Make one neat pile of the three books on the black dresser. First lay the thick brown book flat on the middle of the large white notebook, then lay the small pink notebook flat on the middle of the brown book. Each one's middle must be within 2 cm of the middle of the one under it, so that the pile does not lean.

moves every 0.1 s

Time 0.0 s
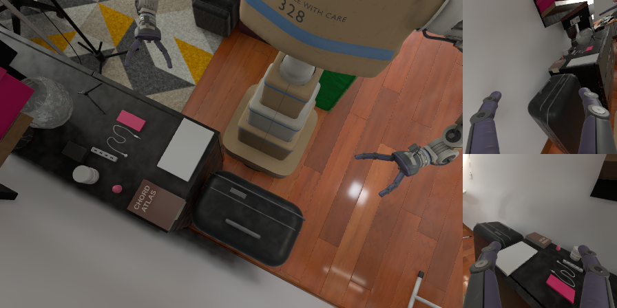C578 R427723379507509401403479491126t500426646i500574647e460662452 L617723282406512468476543587126t500575646i500426647e682661338

R500499500 L500499500
R499496487502497499500
R498491467504493498500
R497488453507491497500
R496486448508490497500
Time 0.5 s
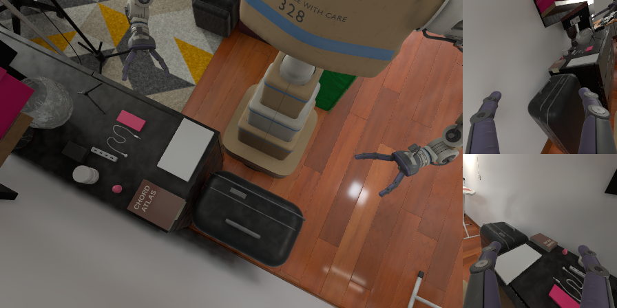C578 R426720367516514402403483482126t500426646i500574647e453660448 L617723282406512468476543587126t500575646i500426647e682661338

R497486447508491498500
R497486447509492499500
R497485447509494499500
R497485448509496499500
R497484446509497499500
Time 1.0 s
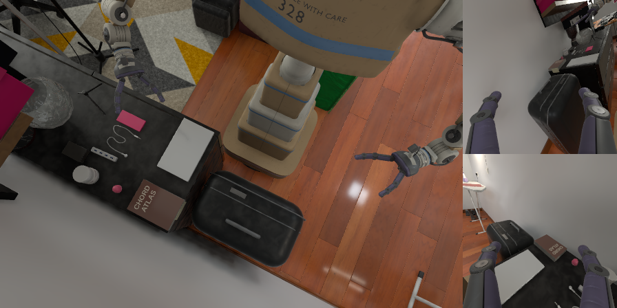C578 R425713334530530409406491466126t500426646i500574647e440656433 L617723282406512468476543587126t500575646i500426647e682661338

R497485447509500500500
R498485447508503500500
R498485448508505500500
R498484447509507500500
R499484446509510500500
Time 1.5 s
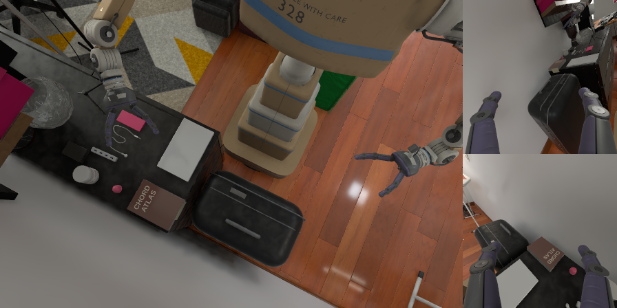C578 R424706304523544413404496473126t500426646i500574647e436658414 L617724282406512468476543587126t500575646i500426647e682661338

R499485447508513500500e499502461
R499485447508515500500
R499485449508517500500
R500486453508518500500
R500487456507518499500
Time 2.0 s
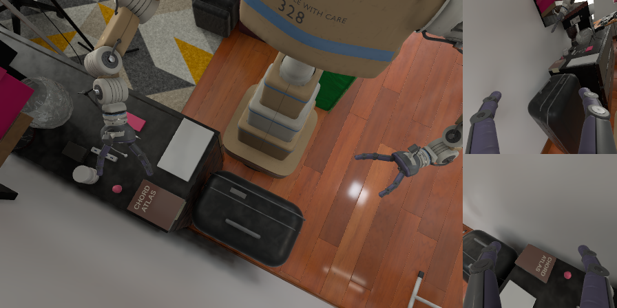C578 R423699276498557418400499501126t500426646i500574647e438658390 L617724281406512468476543587126t500575646i500426647e682661338

R499488458506519499500
R499489458506519499500
R500489460506519498500
R500489461506519498500
R499490462506519498500
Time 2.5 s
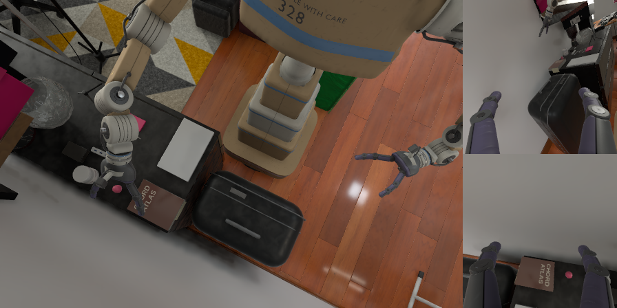C578 R422694256476565428405500532126t500426646i500574647e449652363 L617724281406512468476543587126t500575646i500426647e682661338

R500493473504514499500
R501497491502506500500
R499499502500502500500
hold
hold
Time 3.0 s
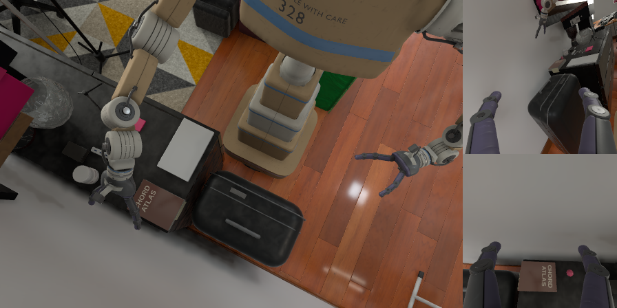C578 R422692249468568434410500543126t500426646i500574647e457645352 L617724282406512468476543587126t500575646i500426647e682661338

R501501501 L500500501
R501504501e503504497 L500504501e499506499
R500508502e503512499 L500508501e499511500
R500512503e504519499 L500512501e499516501
R500516503e505523499 L499515502e499519501
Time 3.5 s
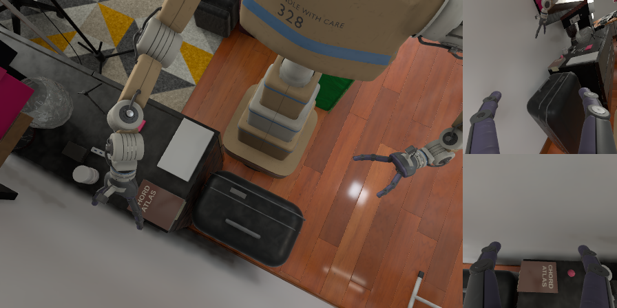C578 R422697248468568434410500543126t500426646i500574647e458650352 L617729281406512468476543587126t500575646i500426647e682665338

R500521502e506525498 L499520502e498523499
R500523502e507525497 L500523501e496525498
R500522502e505523498 L500521501e497523498
R500519502e504522498 L499519501e498521498
R500517502e503521498 L499517501e500520499
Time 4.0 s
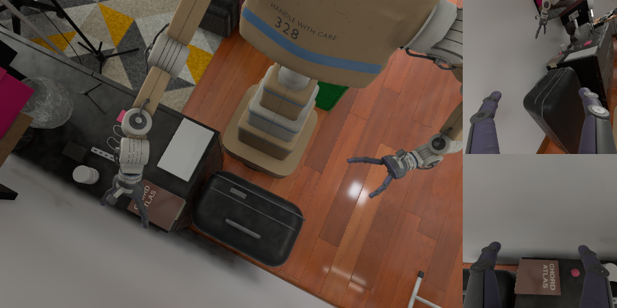C578 R422709248468568434410500543126t500426646i500574647e460664352 L617740281406512468476543587126t500575646i500426647e680677338

R500519502e503522498 L500519501e499521499
R500519503e503522498 L500519502e500521500
R500519502e503521498 L500519501e499521500
R500517502e503521498 L500518501e500521500
R500519502e503522498 L499519501e499521499
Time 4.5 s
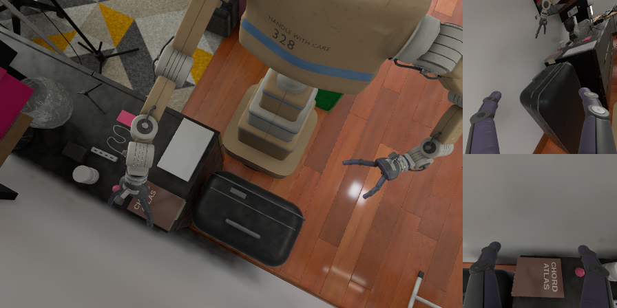C578 R423721248468568434410500543126t500426646i500574647e461677352 L617752281406512468476543587126t500575646i500426647e680689338

R499519502500500500500e503521498 L499518502e499521500
R499519502e503521498 L500518501e499521499
R500519502e503522498 L500519501e500521499
R501519502e503522498 L500519501e499521499
R500518502e503521498 L500518502e499520500
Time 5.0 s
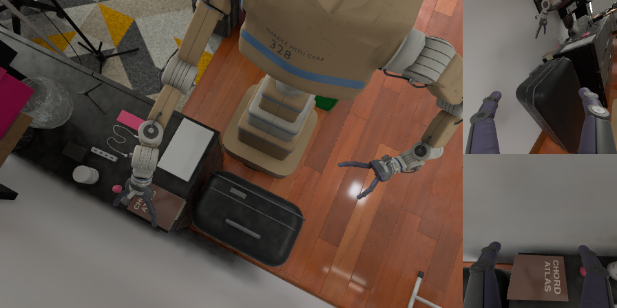C578 R423733248468569434410500543126t500426646i500574647e463690351 L617764281406512468476543587126t500575646i500426647e680700338

R500518502e503521498 L499518502e499520500
R500519502e503521498 L499519501e499521499
R500519502e503521498 L500519501e499522499
R500517502e503521498 L500518501e499520499
R500518502e503521498 L500517501e499520499
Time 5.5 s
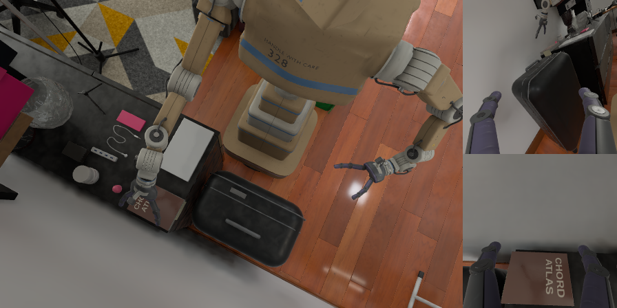C578 R422744248468568434410500543126t500426646i500574647e464702351 L617775282406512468476543587126t500575646i500426647e679712338

R500517501e502520497 L500516501e500519500
R500517501e503521497 L500517501e500520500
R500519502e504523497 L500519501e499522499
R500519502e504523497 L499519501e499522499
R500516502e504522497 L499516501e500520500
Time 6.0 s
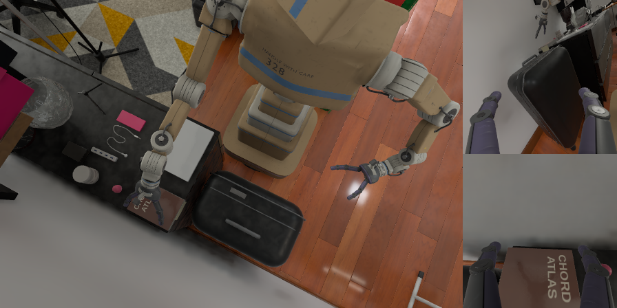C578 R422754248468568434410500543126t500426646i500574647e466715350 L617785282406512468476543587126t500575646i500426647e679723339

R499512502e504521497 L500512501e501518502
R499507502e504515496 L500508501e501514502
R500502501e505506496 L499503501
hold
hold
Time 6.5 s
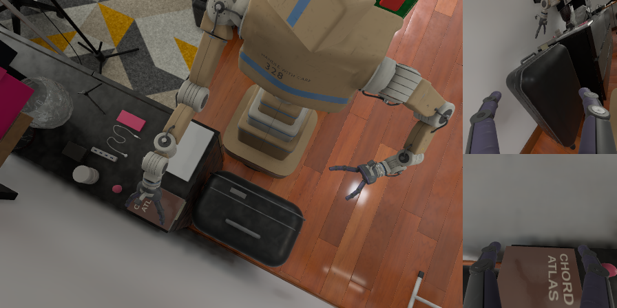C578 R422757248468568434410500543126t500426646i500574647e468722349 L617789281406512468476543587126t500575646i500426647e680728340

L500499501
hold
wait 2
R500498502 L500501501
Re500504499 L500505501e498508499
Re499508498 L499508501e498512500
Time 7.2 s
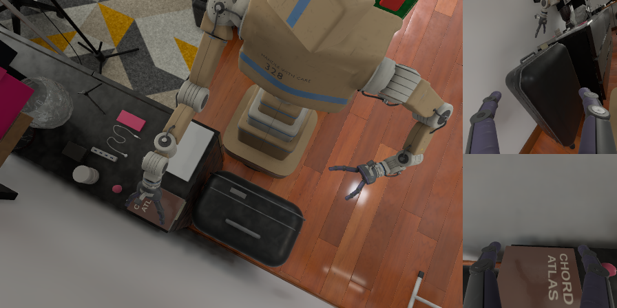C578 R422757249468568434410500543126t500426646i500574647e468723349 L617791281406512468476543587126t500575646i500426647e679730339

Re499510498 L499509501e499513500
Re499511497 L500511501e499514500
Re499512497 L500514501e499516499
Re498514496 L500516501e499518499
R500497501e498514496 L500516501e499519499
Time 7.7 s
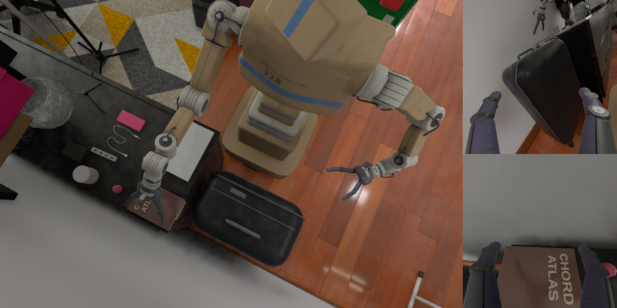C578 R423757248468568434410500543126t500426646i500574647e468731348 L617799282406512468476543587126t500575646i500426647e679738340

Re498515495 L500518501e499521499
Re498515495 L500519501e499521499
Re497515495 L500520501e498522499
Re497514494 L499519501e498521498
Re498513494 L500519501e498521498
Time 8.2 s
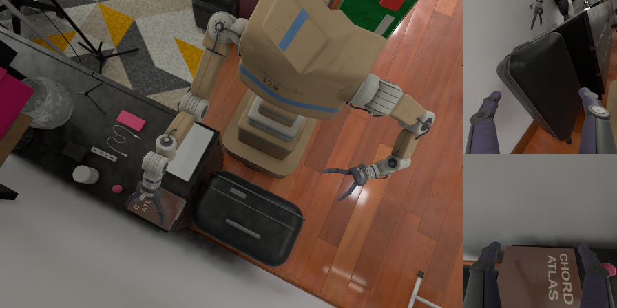C578 R423757248468568434410500543126t500426646i500574647e467740346 L617809282406512468476543587126t500575646i500426647e678750339

Re498513494 L500519501e498521498
R499499501e497513494 L500519501e498521499
Re497513494 L499517501e499520500
Re498512494 L499516501e499519500
R500499502e498510495 L500514501e499516499
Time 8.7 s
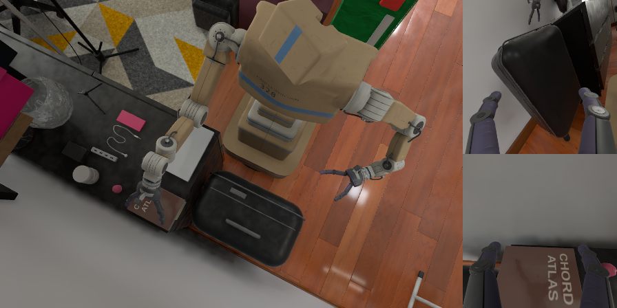C578 R422757248468568434410500543126t500426646i500574647e466748343 L617821282406512468476543587126t500575646i500426647e678761339

Re498507496 L500512501e499514498
R500500501e498506496 L500510501e498513498
R500500501e499505496 L500507500e498510499
Re499503498 L499505500e499507499
L499503501e499505498
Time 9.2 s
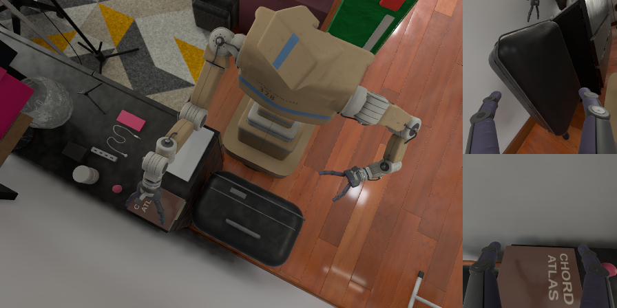C578 R422757248468568434410500543126t500426646i500574647e465751341 L617826281406512468476543587126t500575646i500426647e677767339

hold
hold
R494515492
R489532483
R488537481 L500499500
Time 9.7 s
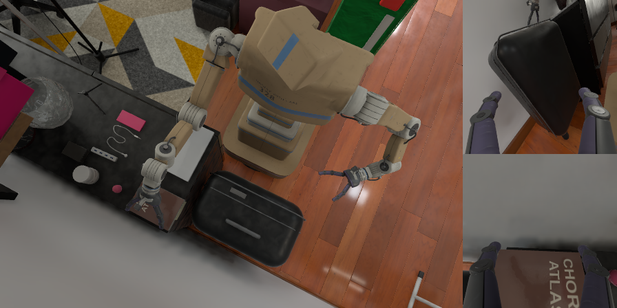C578 R420766243469569435410500543126t500426646i500574647e464750340 L617826282406512468476543587126t500575646i500426647e677767339

R490535484499501500500
R494528490
R497521497
R501511505500505500500
R503503511500510500500
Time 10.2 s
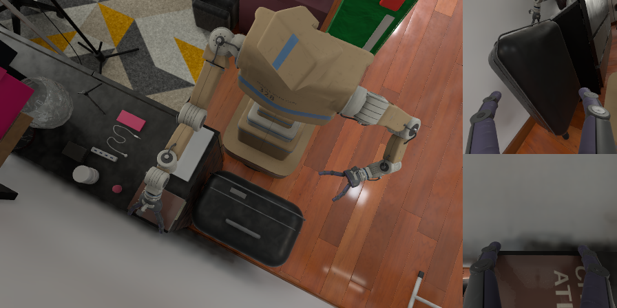C578 R417778240465568436412500548126t500426646i500574647e465748339 L617826281406512468476543587126t500575646i500426647e677767339

R505500513500511500500
R506500514500512500500
R506500513500513500500
R505500513500513500500
R505500513500513499500
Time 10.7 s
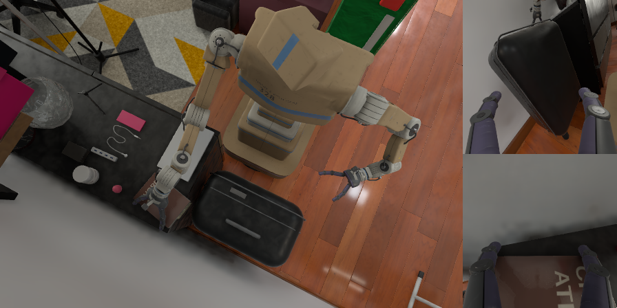C578 R420778247451568445425500566126t500426646i500574647e467755341 L617826281406512468476543587126t500575646i500426647e677767339

R505498513500512499500
R503489509499508501500
R501478505497504503500
R501474503494501506500
R502476504492500509500
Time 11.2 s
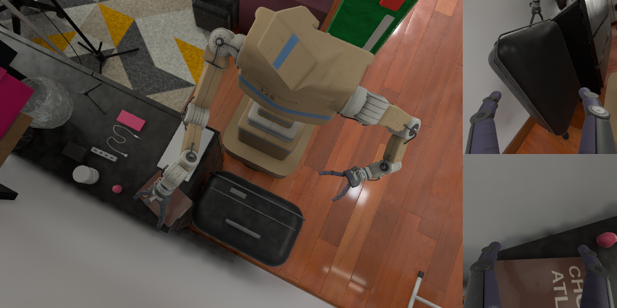C578 R421769250442561446432500573126t500426646i500574647e466756342 L617826281406512468476543587126t500575646i500426647e677767339

R503479505491500510500e489509511
R503482504492500509500
R502489503494500506500
R501493502497500503500
R501495502498500502500
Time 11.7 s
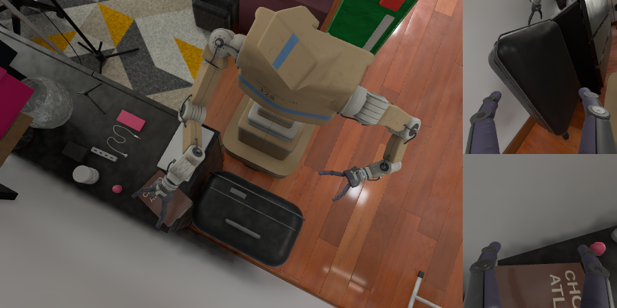C578 R422762251436548440432500573126t500426646i500574647e462759347 L617826281406512468476543587126t500575646i500426647e677767339

hold
R499498502
hold
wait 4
R500498502
hold
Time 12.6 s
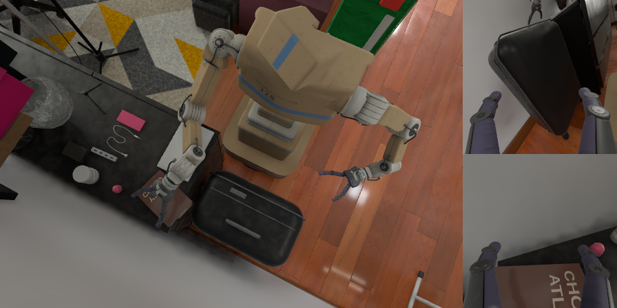C578 R422762251436547440432500573126t500426646i500574647e462759347 L617826281406512468476543587126t500575646i500426647e677767339

R499498502
hold
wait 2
Rt500495498i500505498
Rt500486492i500514493
Rt500478485i500523486
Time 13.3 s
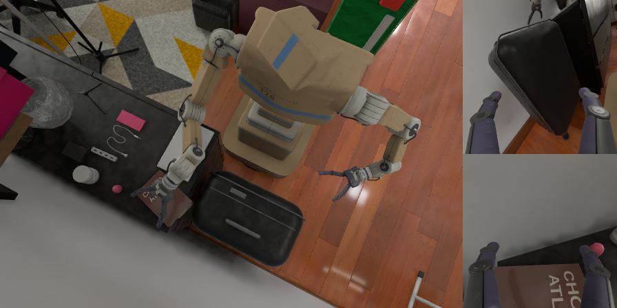C578 R422762251436547440432500573126t500423645i500576646e461759347 L617826281406512468476543587126t500575646i500426647e677767339

Rt500478483i500523484
Rt500485487i500517488
Rt500494494i500509493
hold
Rt500500499
hold
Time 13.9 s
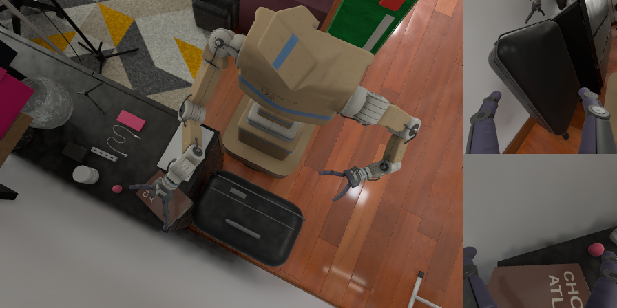C578 R422762251436547440432500573126t500399627i500602629e461759347 L617826281406512468476543587126t500575646i500426647e677767339

Re491497503
Re483494507
Re483492507
Re485492506
Re486491505
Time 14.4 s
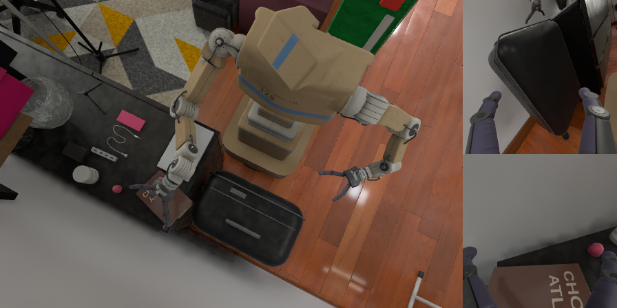C578 R422762251435547440432500573126t500399627i500602629e454756350 L617826281406512468476543587126t500575646i500426647e677767339

Re488491504
R501498501e489489502
Re491489501
hold
hold
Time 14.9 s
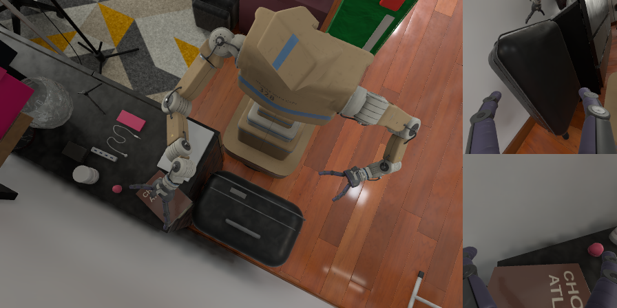C578 R422762251435546440432500573126t500399627i500602629e448751352 L617826281406512468476543587126t500575646i500426647e677767339

hold
R499493502497492500500t500510509i500489507
R499488502495485501500t500512510i500487508e495518518
R497486504494482502500t500512510i500488507e498522519
R498485504494482503500t500505504i500490506
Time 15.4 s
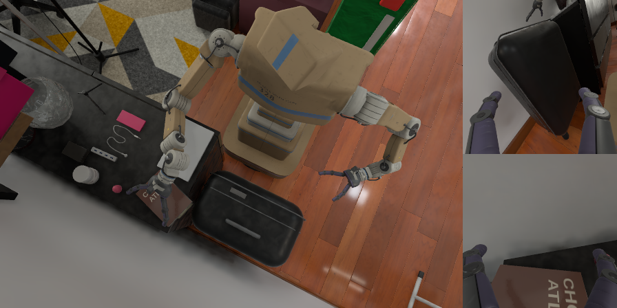C578 R422758252447542426420503559126t500410636i500591636e447757358 L617826282406512468476543587126t500575646i500426647e677767339

R498486505495483503500t500504503
R499488505497482503500t500502501
R500489505498481504500t500510505i500485507
R500490505499482504500t500503501i500496502
R500492506500482504500t500508504i500486505
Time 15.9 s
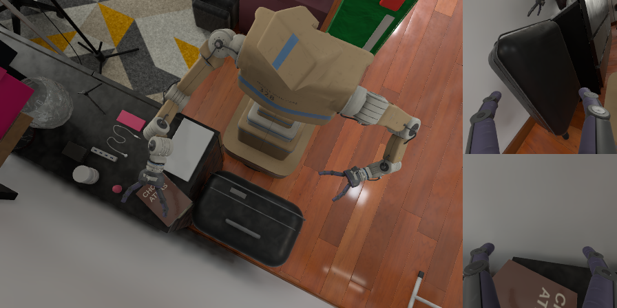C578 R423752253472535410404499529126t500419641i500578643e444760364 L617826281406512468476543587126t500575646i500426647e677767339

R500492507501482504500t500496499i500507497e485484506
R501492508503482504500e484480504
R502494509504482504500
R502495509505482504500
R502496509506482504500
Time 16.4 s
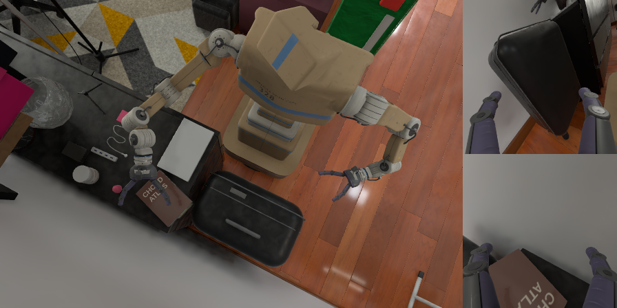C578 R424749257501539408401490495126t500415640i500584640e437750365 L617826281406512468476543587126t500575646i500426647e677767339

R503497509507483504500
R502498509508484503500
R504498510509483503500e494456490
R505499510509484503500e497452490
R502499509507488502500
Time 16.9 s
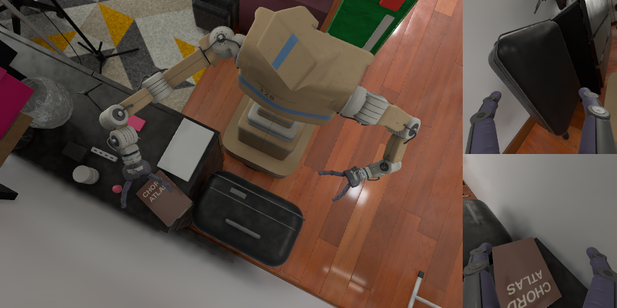C578 R427749262526552419408487462126t500415640i500585640e433730361 L617826282406512468476543587126t500575646i500426647e677767339

R501499506505493501500
R503500504504495500500
R503500504503495500500
R506501503503495500500e511473487
R503500504504496501500e512473489 Le500499498
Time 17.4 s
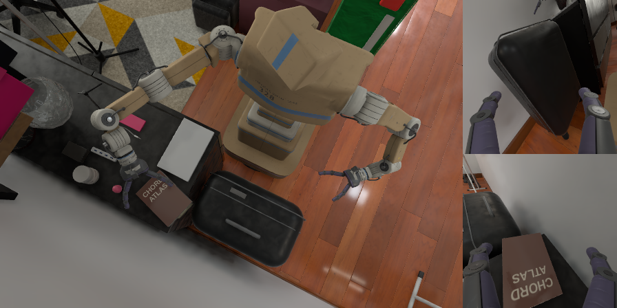C578 R428750264535558426413490451126t500415640i500585640e437715355 L617826282406512468476543587126t500575646i500426647e677767339

R498498505504496502500e511478491
R499499506505494501500e507484497
R503503508506493500500e507491495
R504505510507492499500e508494492
R503502508506492500500
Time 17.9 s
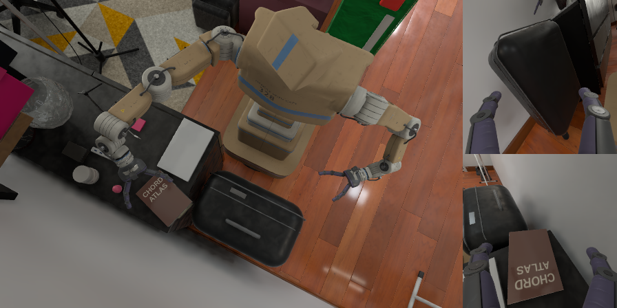C578 R428750266541564435419493442126t500415640i500585640e442706352 L617826281406512468476543587126t500575646i500426647e677767339

R504504509508490500500
R505505510509489500500
R504504509507492500500
hold
hold
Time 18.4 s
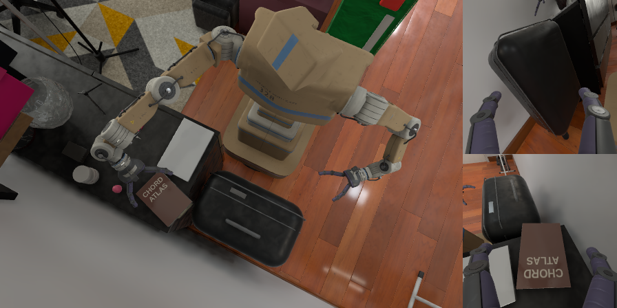C578 R430752270549571450428501430126t500415640i500585640e445708348 L617826281406512468476543587126t500575646i500426647e677767339

R500499502
R500503502 L500501501
R500510502e498510500 L500509501e497512499
R501519502e496517500 L500517502e497521499
R501523502e496520500 L500521501e497524498
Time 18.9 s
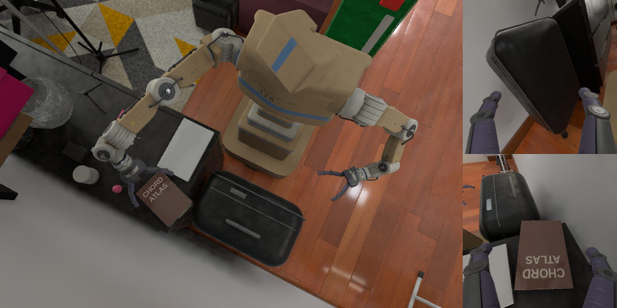C578 R430757270549571450428501430126t500415640i500585640e444712348 L617831282406512468476543587126t500575646i500426647e676772339

R500520502500500500500e496519499 L500520500500500500500e497522497
R501516502e497517499 L500518500e498521499
R501508502e498511499 L500510500e499516500
Re500504499
R501498503
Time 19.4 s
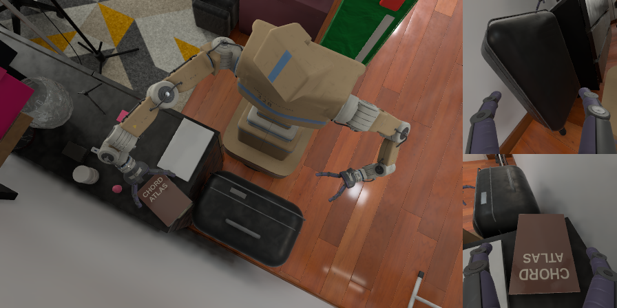C578 R430764269549571450428501430126t500415640i500585640e443718348 L617839282406512468476543587126t500575646i500426647e676780339

hold
hold
hold
R504509495499499500500
R507520489
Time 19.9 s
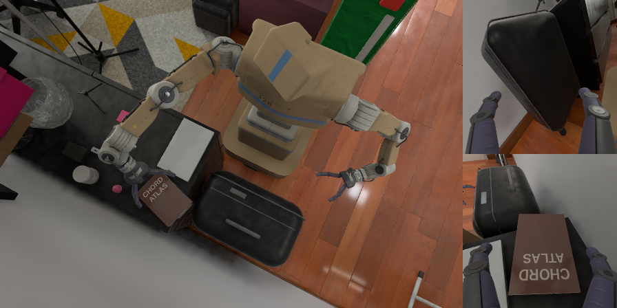C578 R430766269550571450429500430126t500415640i500585640e443719347 L617839282406512468476543587126t500575646i500426647e676780338

R507526487499499500500
R506525490499499500500
R503521495
R501516499
R501509502
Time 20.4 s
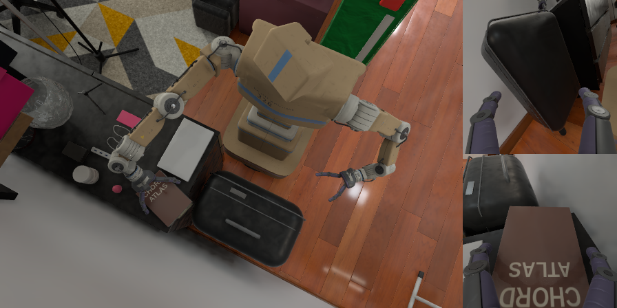C578 R433779264550571450430500429126t500415640i500585640e446729343 L617839282406512468476543587126t500575646i500426647e676780338

hold
hold
hold
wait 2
R501498503
hold
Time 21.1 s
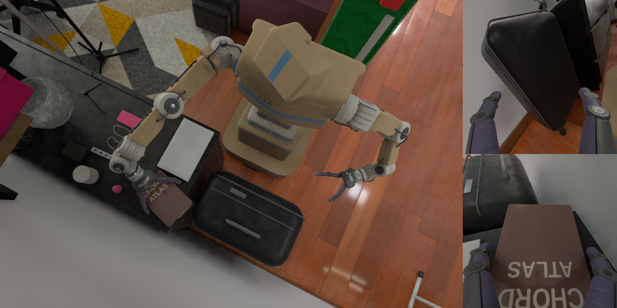C578 R433780264550571450430500429126t500415640i500585640e445729343 L617839282406512468476543587126t500575646i500426647e676780338

hold
hold
Rt500508504i500495503
hold
Ri500495503
Ri500496503
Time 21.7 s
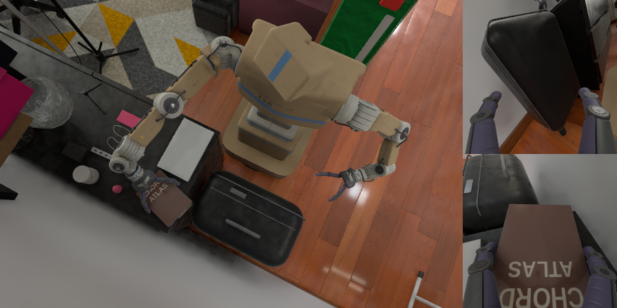C578 R433779264550571450430500429126t500422644i500580643e445729343 L617839282406512468476543587126t500575646i500426647e676780338

Ri500496503
Rt500496498i500495503
Rt500498499i500497501
Rt500505502i500487504
Rt500517506i500471507
R502499502500499500500t500528508i500454507
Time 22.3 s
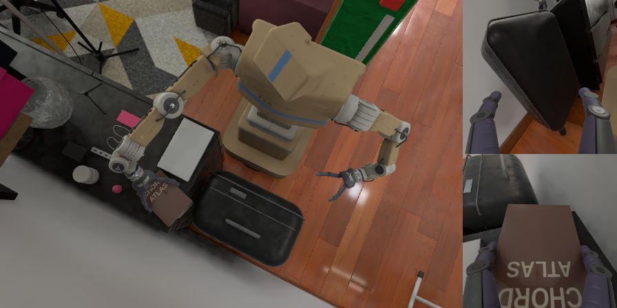C578 R433779264550571450430500429126t500425645i500573646e445729343 L617839282406512468476543587126t500575646i500426647e676780338

Rt500528506i500453505
R502499502500500500500t500532507i500450504
hold
hold
R502491501
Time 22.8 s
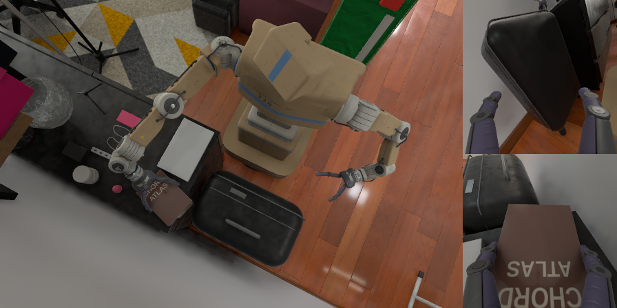C578 R433779264551571451430500429126t500426645i500572646e445729343 L617839282406512468476543587126t500575646i500426647e676780338

R502482502
R504471506
R505468514
R511474528
R518486542500497499500
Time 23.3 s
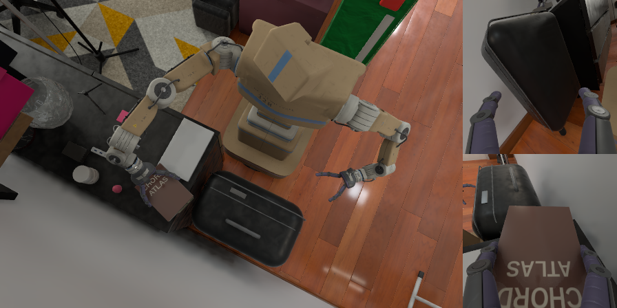C578 R436767271550570450430499429126t500425645i500572646e441718350 L617839282406512468476543587126t500575646i500426647e676780338

R522494550501492500500e462500552
R522498551500490500500e466509554
R522500550500490499500e476510547
R521501547500490499500e484509539
R521504547501490499500e487510535
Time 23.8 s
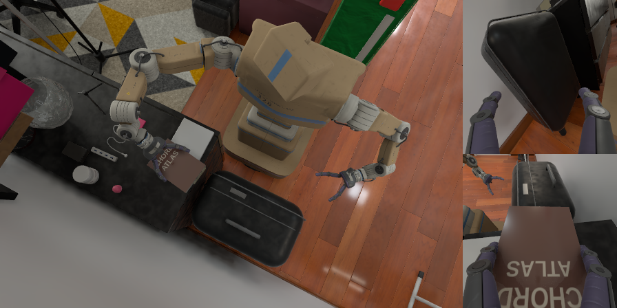C578 R447768298557571459443498418126t500425645i500572646e424722378 L617839282406512468476543587126t500575646i500426647e676780338

R522503547501490499500e491508534
R519502541501491498500e493505528
R516502535501492498500
R510501520
R505499507 L500499500
